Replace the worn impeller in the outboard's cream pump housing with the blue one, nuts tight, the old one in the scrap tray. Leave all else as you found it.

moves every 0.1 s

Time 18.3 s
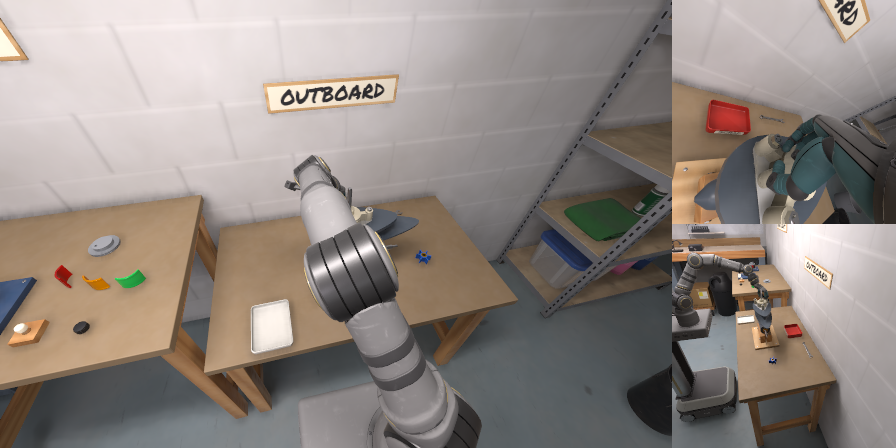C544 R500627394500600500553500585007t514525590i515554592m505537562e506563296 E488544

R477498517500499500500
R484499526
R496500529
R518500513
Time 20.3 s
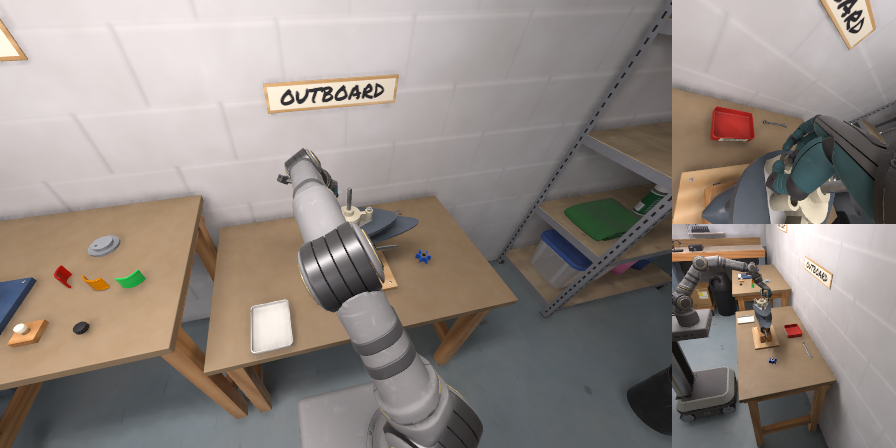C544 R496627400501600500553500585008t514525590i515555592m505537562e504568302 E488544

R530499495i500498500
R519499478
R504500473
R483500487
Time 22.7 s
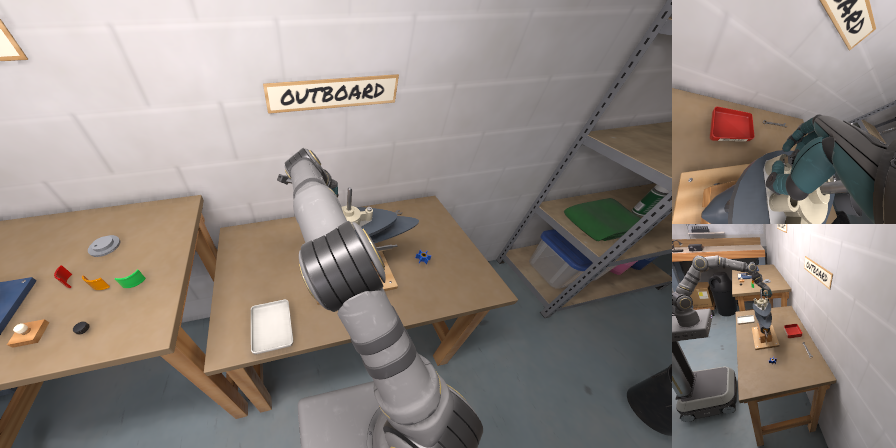C544 R496627400501600500553500585008t514525591i514555592m505537562e504568302 E488544

R530500495
R519500478i500499500
R506500472t497503499
R494500479
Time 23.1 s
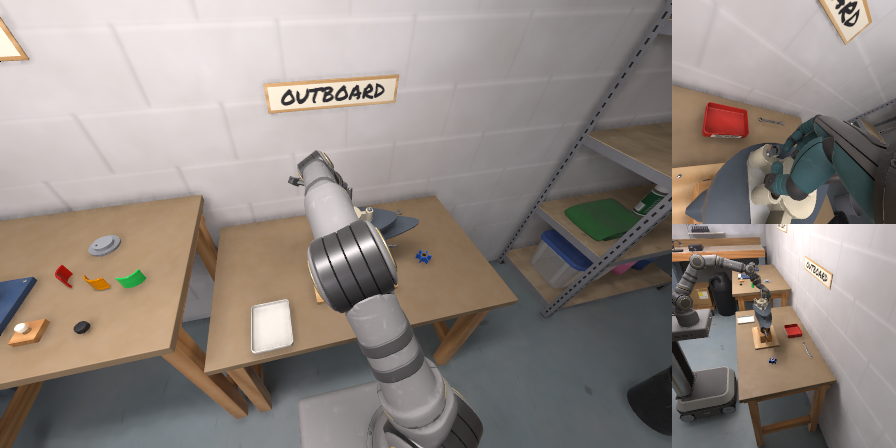C544 R502627396500600500552500585008t515524591i515554592m505537562e507564298 E488544

hold
hold
hold
R488499508
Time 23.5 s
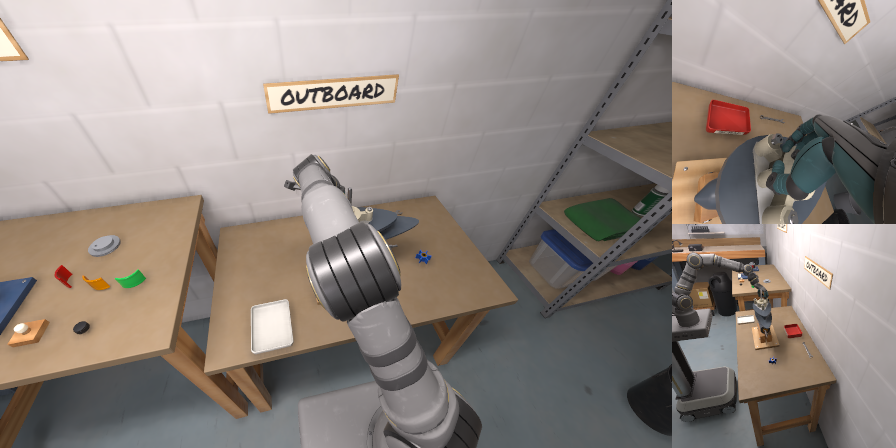C544 R500627393500600500552500585007t514525591i515554592m505537562e507563295 E488544

R478499517
R485500526
R496501529
R519501514i501496498
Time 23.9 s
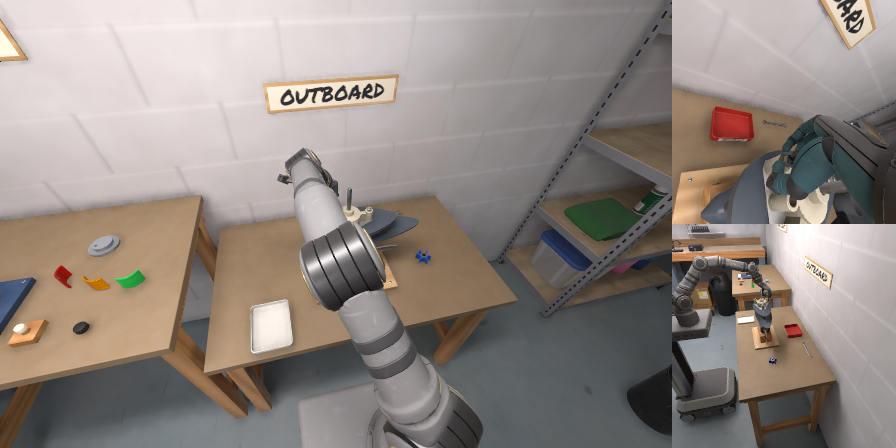C544 R496627400500600500553500585008t514525591i514555592m505537562e504568302 E488544

R530499495500500501500
R519499478
R506499474
R492500489
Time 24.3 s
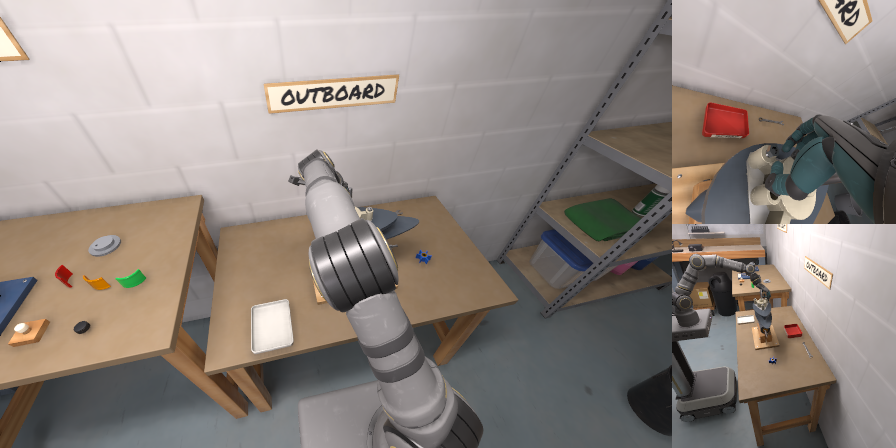C544 R502627397500600500553500585008t514524591i515553591m505537562e507564298 E488544

R489499507
R493500513
R497500509
hold
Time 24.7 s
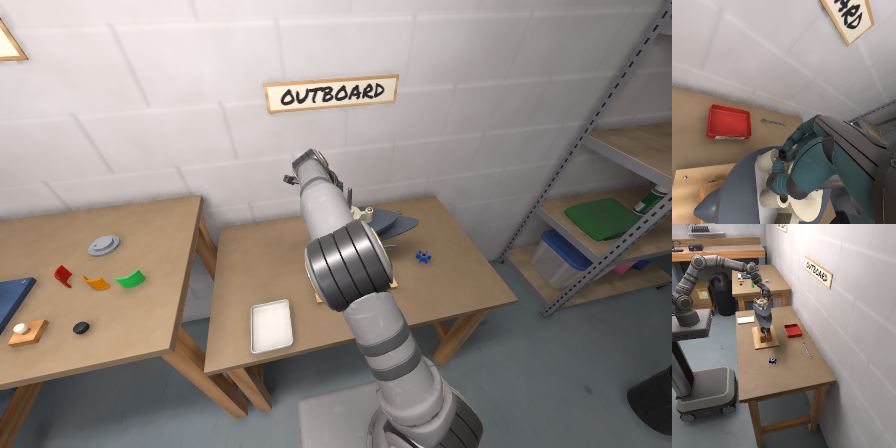C544 R499627398500600500553500585007t514525591i515553591m505537562e506566300 E488544

hold
hold
Rt500503500i500496501
hold
Ri500495500
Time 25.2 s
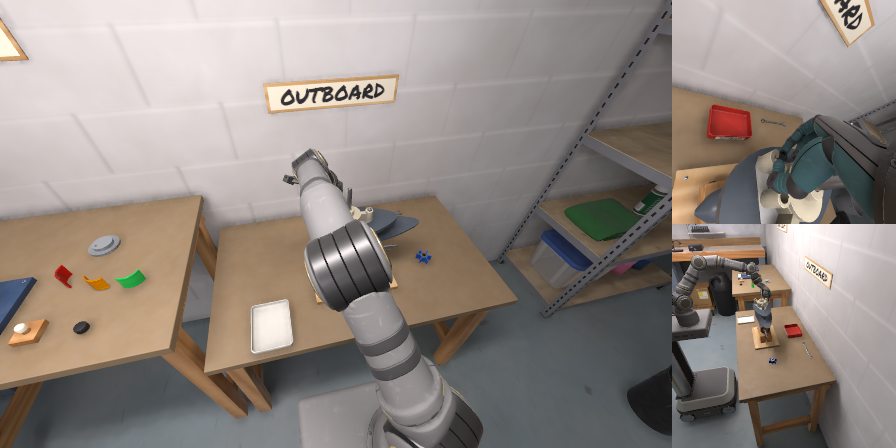C544 R499627398500600500553500585004t514527591i515551592m505537562e506566300 E488544

Rt500502500i500500499
Rt500499499i500498499
Rt501501498i501496498m500500499
Rt501502498i501494498m500500497
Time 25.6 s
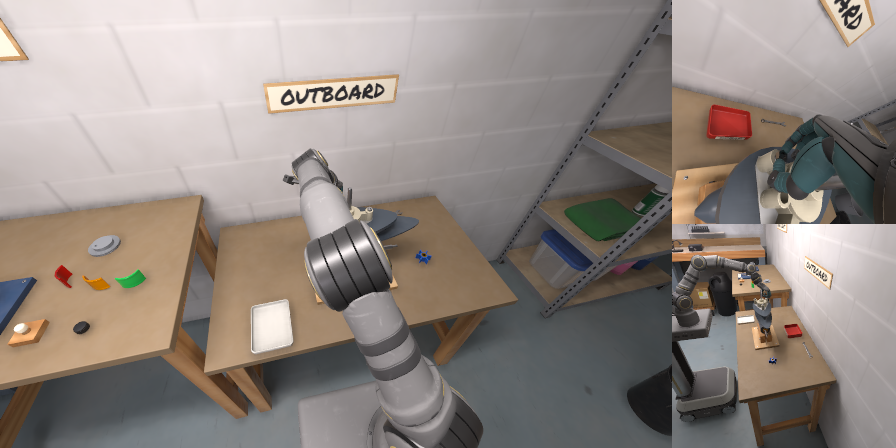C544 R499627398500600500553500585004t514527590i515551592m505537562e506566300 E488544

hold
Rt500503499i501494498m500500497
Rm500500497
R500498500
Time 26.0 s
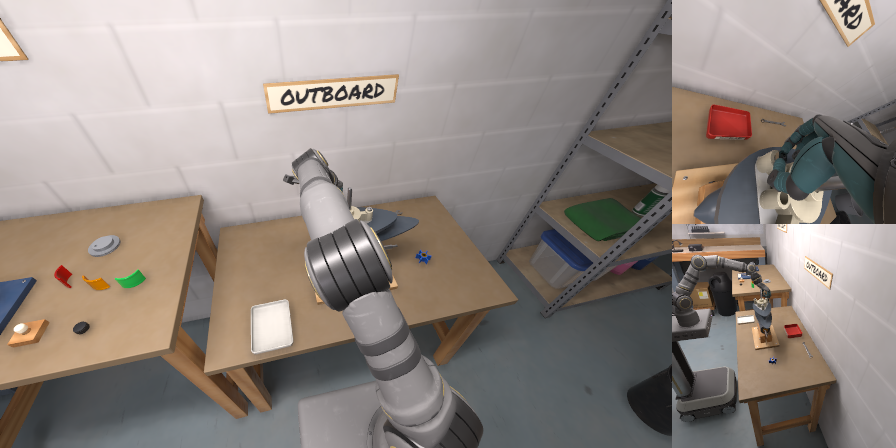C544 R499627399500600500553501585003t515528590i515549592m505537559e505566300 E488544

R500496500m500500497
R500494499500499500500
R498492498501497500500t501504499m500500498
R496493496501493500500m500500498
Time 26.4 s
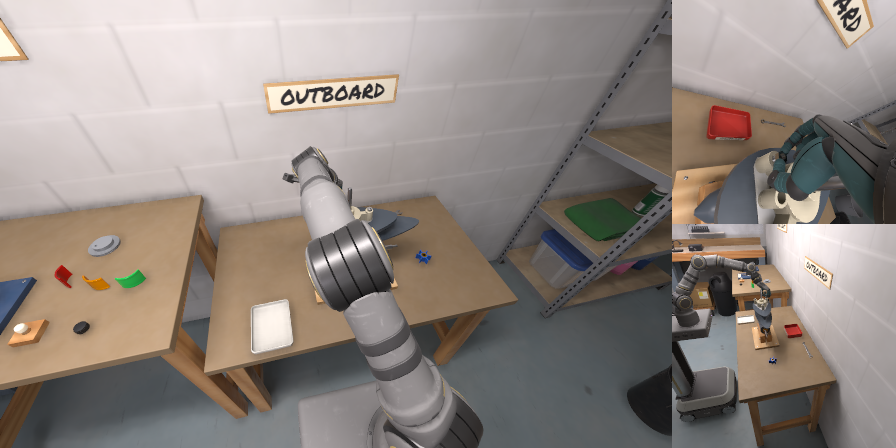C544 R498625398500600500552500586003t514527590i515548592m505537556e506565299 E488544

R492495495500488500500
R489499493500483500500
R488501492500480500500m500501498
R489504491500479500500
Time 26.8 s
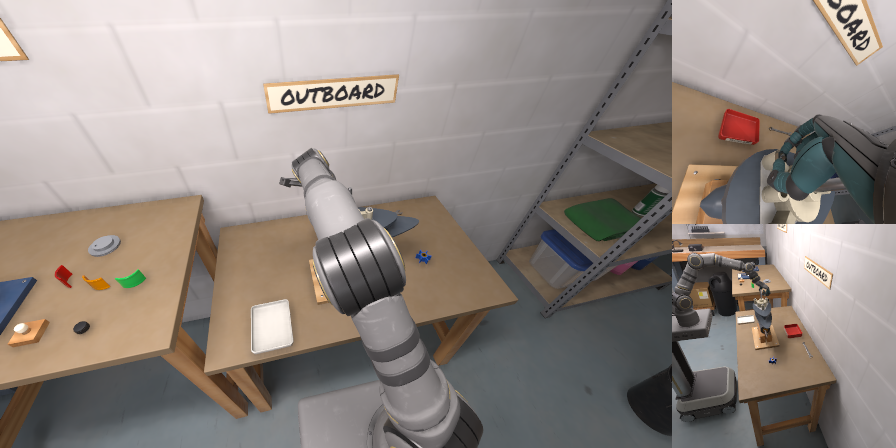C544 R495624396500600500536500593003t515527590i515548592m505537554e509562296 E488544

R492507490500479500500
R495511490500479500500
R498513490500478500500
R500514490500478500500
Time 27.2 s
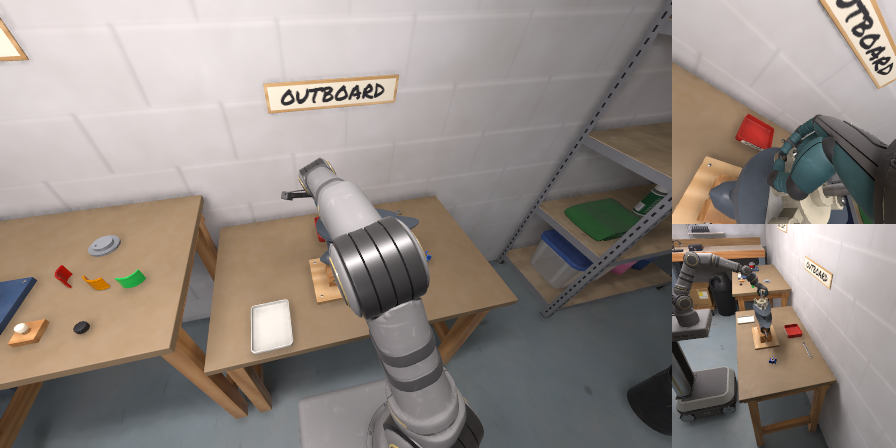C544 R492628393500600500511500599003t515527590i515548592m505538553e514559294 E488544

R500515490500478500500
R500514491500480500500
R500514492500482501500
R501512494500486501500
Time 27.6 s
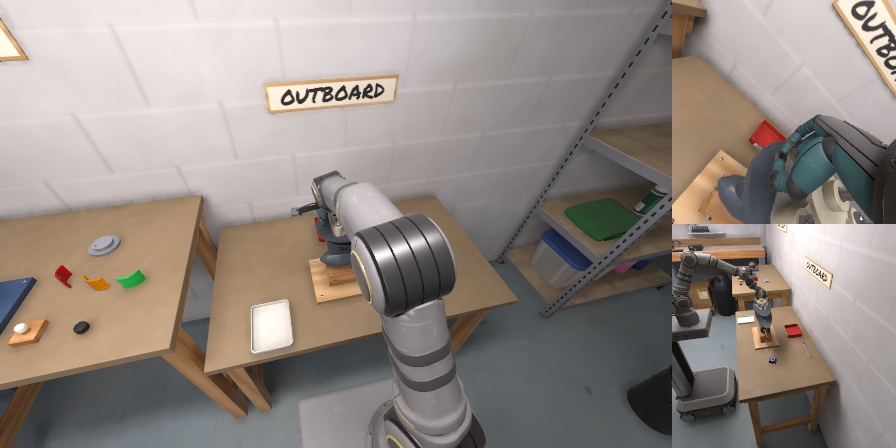C544 R492633389500600500486500599003t515527590i515548592m505538553e519557294 E488544

R501511496500490500500
R500508498
R500506499
R500504500
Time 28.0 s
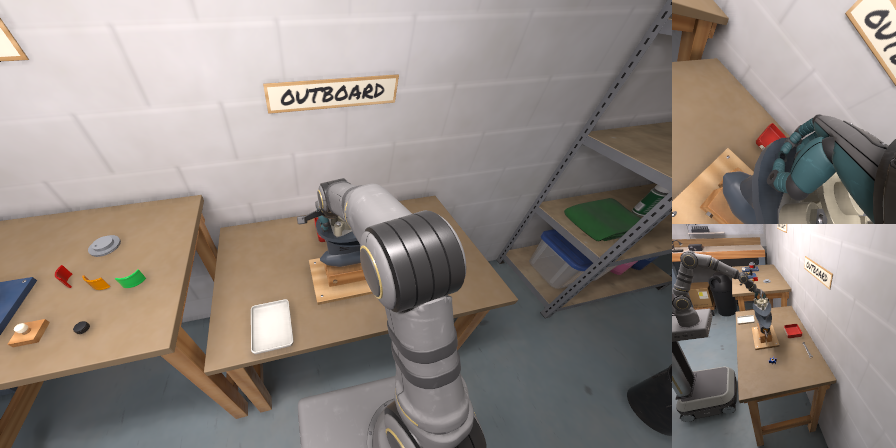C544 R492636388500600501477500597003t515527590i515548592m505538553e521557295 E488544

hold
hold
Rt500503499i500497499
Rt500501500i500499500
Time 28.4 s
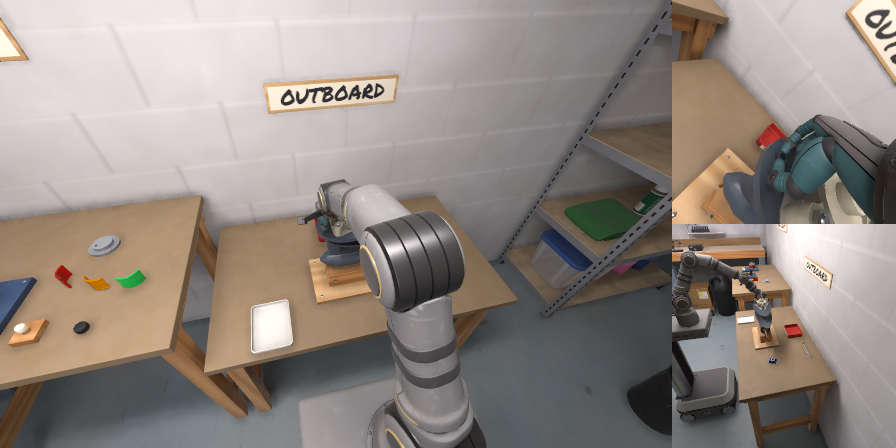C544 R492637388500600501477499597003t515527590i515548591m505538553e521557295 E488544

Rt500499500i500501500
Rt500499500i500502500
Rt500498500i500502500
Rt500497500i500503500
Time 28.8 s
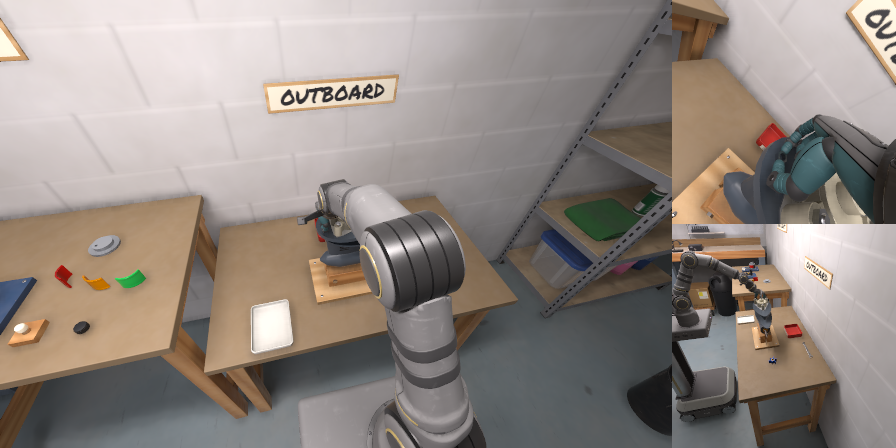C544 R492637388500600501477499597005t515526590i515550591m505538553e521557295 E488544

hold
hold
Rt500498500i499502501
R501498500
R501494500i499502501
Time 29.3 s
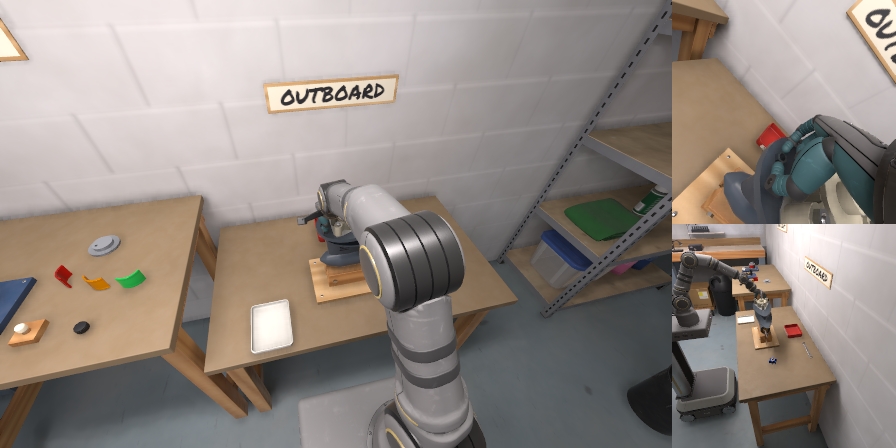C544 R492637388500600500477500597009t514523590i515552591m505538553e521557295 E488544

R501488499500498501500t500501500
R501482497500495501500t500502500i500502500m500499503
R503478492499489500500i500501500m500499506
R504476488499483500500m500498506
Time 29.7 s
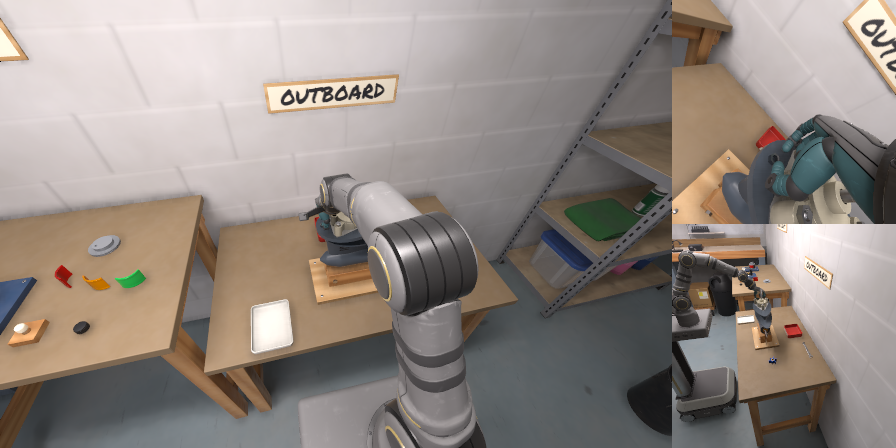C544 R492632387500600500472500596009t514524590i515554592m505537555e523556293 E488544

R506477488499479500500m500499506
R507480490499477501500m500500504
R509486495500477500500m500501503
R512492500500477500500
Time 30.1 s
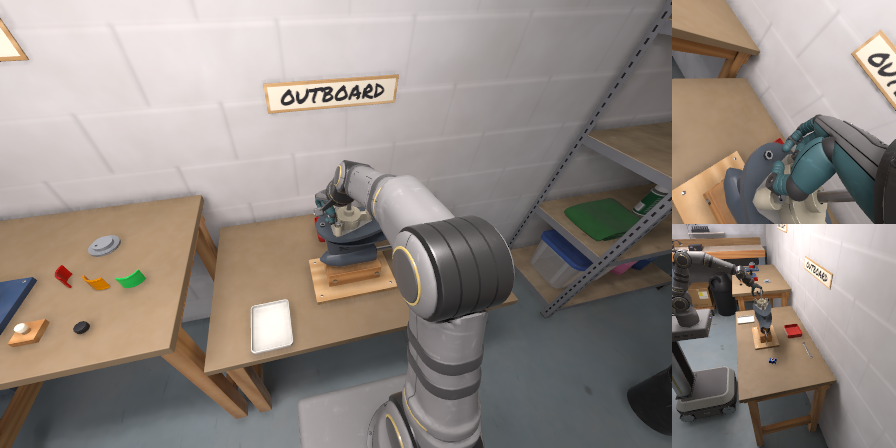C544 R494625383500600499448500585008t514524590i515554592m505536561e529554290 E488544

R514496503500476500500
R514498505500476500500t500501501m500500501
R514498505500476500500
R514498504500478500500
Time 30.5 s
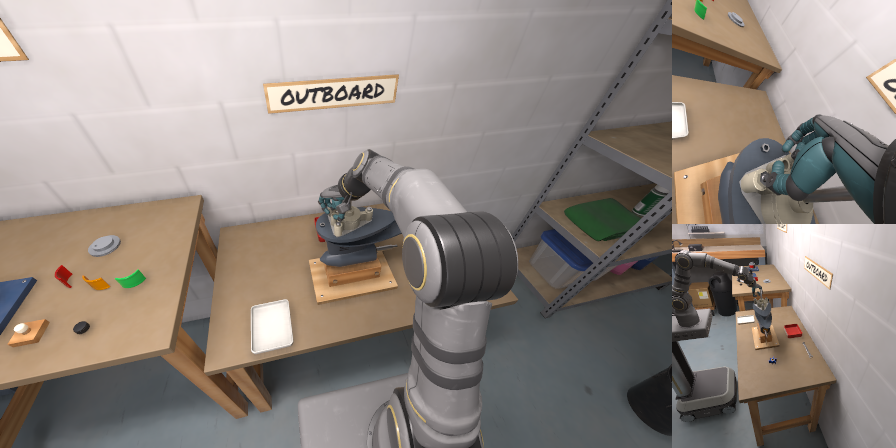C544 R499623384500600500426501567008t514525591i515554592m505537562e532555295 E488544

R512499504500482500500
R509499503500487500500
hold
hold
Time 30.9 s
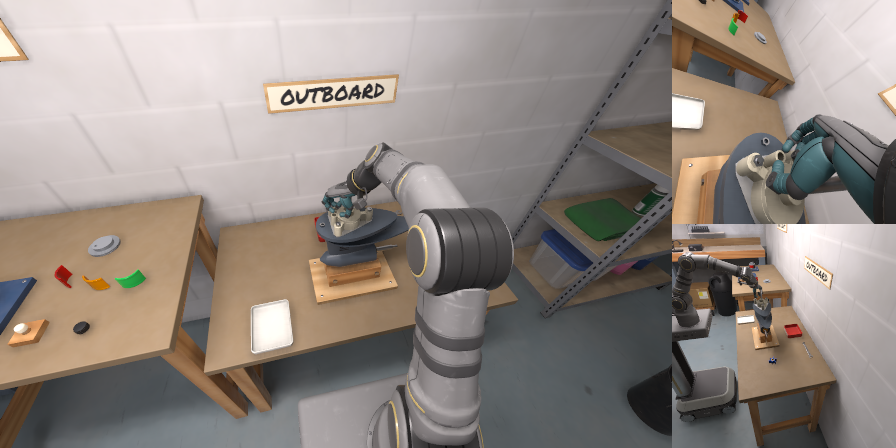C544 R502623385500600500415500553007t515525591i515554592m505536562e534557299 E488544

R501500500500499500500
hold
hold
hold
R500505500
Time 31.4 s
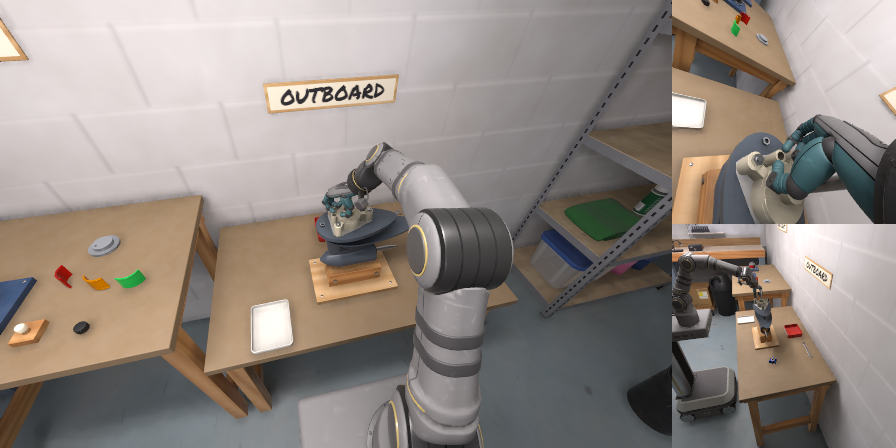C544 R502623385500600500415500552007t515525591i515554592m505536562e534557299 E488544

R500510500500500501500
R500512501
R500511501
hold
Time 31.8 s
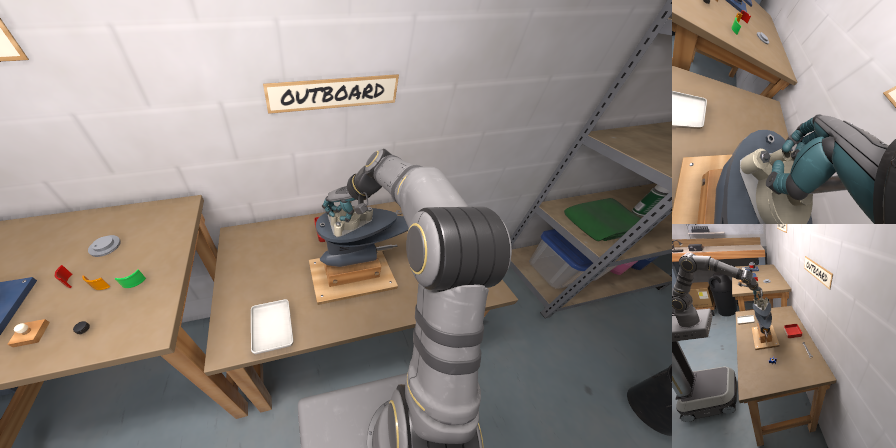C544 R502627385500600500415500552007t515525591i515554592m505536562e534558300 E488544

R502503499
R512501493
R520500484
R511500474
